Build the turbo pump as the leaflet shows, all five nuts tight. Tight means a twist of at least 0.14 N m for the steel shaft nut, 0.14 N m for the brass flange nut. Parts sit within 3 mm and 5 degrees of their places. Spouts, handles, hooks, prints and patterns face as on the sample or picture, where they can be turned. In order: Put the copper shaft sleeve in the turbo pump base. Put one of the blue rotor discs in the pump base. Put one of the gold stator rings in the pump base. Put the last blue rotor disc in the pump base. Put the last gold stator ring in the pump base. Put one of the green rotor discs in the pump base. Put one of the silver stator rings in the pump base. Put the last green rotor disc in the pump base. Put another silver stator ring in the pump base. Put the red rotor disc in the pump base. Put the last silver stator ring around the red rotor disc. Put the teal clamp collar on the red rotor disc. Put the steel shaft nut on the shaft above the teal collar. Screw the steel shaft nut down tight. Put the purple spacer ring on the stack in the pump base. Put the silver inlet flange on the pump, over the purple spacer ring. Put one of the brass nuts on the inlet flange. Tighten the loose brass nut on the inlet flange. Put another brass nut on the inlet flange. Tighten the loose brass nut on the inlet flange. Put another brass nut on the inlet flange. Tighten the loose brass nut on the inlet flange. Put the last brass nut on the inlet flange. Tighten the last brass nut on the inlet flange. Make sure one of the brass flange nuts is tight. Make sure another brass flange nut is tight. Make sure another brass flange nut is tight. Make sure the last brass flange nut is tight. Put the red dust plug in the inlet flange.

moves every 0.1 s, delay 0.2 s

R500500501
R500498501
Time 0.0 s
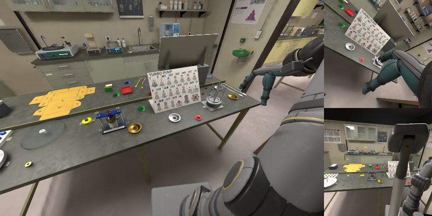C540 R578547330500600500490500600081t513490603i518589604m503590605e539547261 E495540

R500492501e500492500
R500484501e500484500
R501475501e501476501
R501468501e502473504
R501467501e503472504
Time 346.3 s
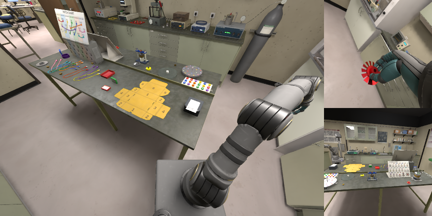C550 R663607338505600500600495500018t513523604i518554606m503553605e566557293 E500550

B506430591
B506430592
B506429592
B506430591
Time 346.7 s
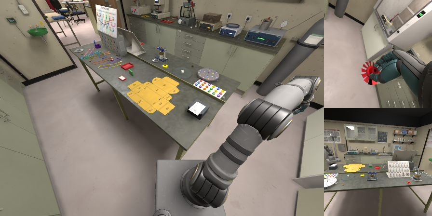C550 R663607338505600500600495500018t513523604i518554606m503553605e565557293 E500550

B506430590
B505432588
B505434586
B505436583
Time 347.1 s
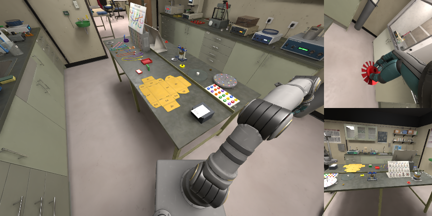C550 R663607338505600500600495500018t513523604i518554606m503553605e565557293 E500550

B505438580
B504442576
B504445571
B503449566
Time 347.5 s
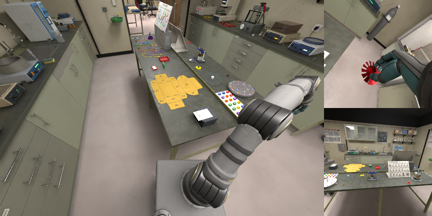C550 R662607338505600500600495500018t513523604i518554606m503553605e565557293 E500550

B502453561
B502458556
B502462549
B502467543
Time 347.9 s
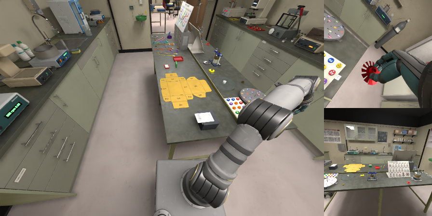C550 R662607338505600500600495500018t513523604i518554606m503553605e566557293 E500550

B501472536
B500477529
B500483522
B500489515
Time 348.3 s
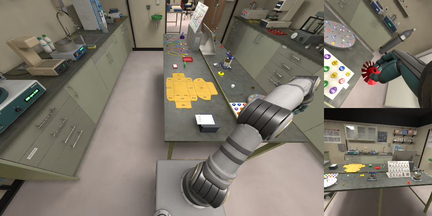C550 R662607338505600500600495500018t513523604i518554606m503553605e567557293 E500550

B500495508
B500496502
B500493500
B500486500
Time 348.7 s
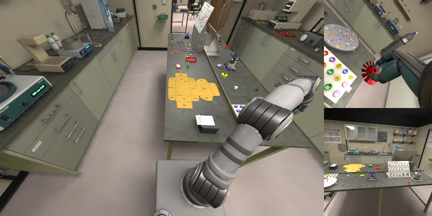C550 R662607338505600500600495500018t513523604i518554606m503553605e567557293 E500550

B500479500
B500472500
B500465500
B500459501
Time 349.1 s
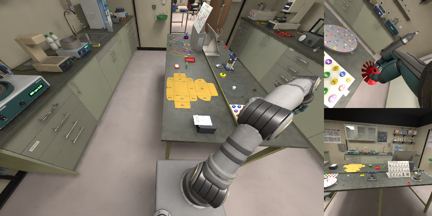C550 R663606338505600500600495500018t513523604i518554606m503553605e567557293 E500550

B500453501
B500448501
B500442501
B500438501
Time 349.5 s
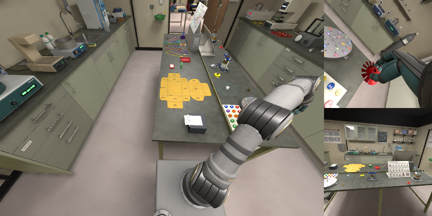C550 R663606338505600500600495500018t513523604i518554606m503553605e565557293 E500550

B500433501
B500430501
B500427501
B500425501
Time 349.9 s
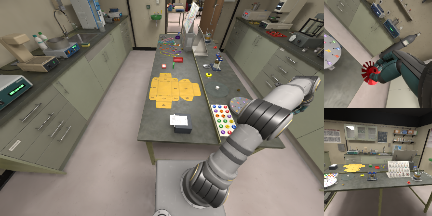C550 R663606338505600500600495500018t513523604i518554606m503553605e564557293 E500550

B500422502
B501421502
B501421501
B500421501
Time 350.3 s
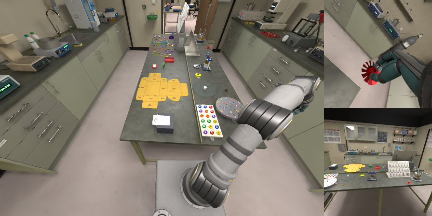C550 R663607338505600500600495500018t513523604i518554606m503553605e564557293 E500550

B500421501
B500423502
B500425501
B500428501
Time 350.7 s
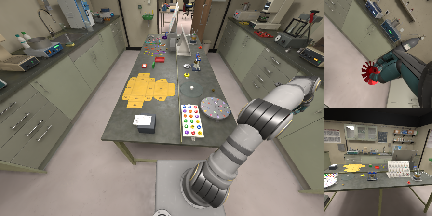C550 R663607338505600500600495500018t513523604i518554606m503553605e564557293 E500550

B500430501
B500434501
B500438501
B500444501
